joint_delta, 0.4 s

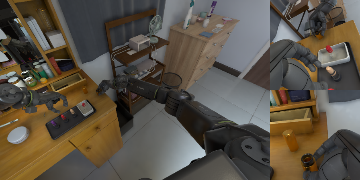R joints 53 21 -64 56 -85 27 -163, 660 -21 19, -6 77 -64, 100 8 1, 11, tips 13 22 104, 13 53 105, 5 37 57, -8 34 51, -17 33 47. L joints 116 37 -145 96 -33 17 146, 550 156 101, -10 -10 -99, -69 72 -1, 26, tips 13 -20 104, 20 -59 106, 6 -59 105, -8 -35 55, -18 -32 49. Torso joints 649. Base. Camera 127 -30 568, 62 -26 -74, -39 -92 0

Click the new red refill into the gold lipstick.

R501501499501499500502489t501510497i501490497m500500497r500500498l500500498 L523538485533401489616501t500500500i500500500m500500500r500501501l500499501 B500500500
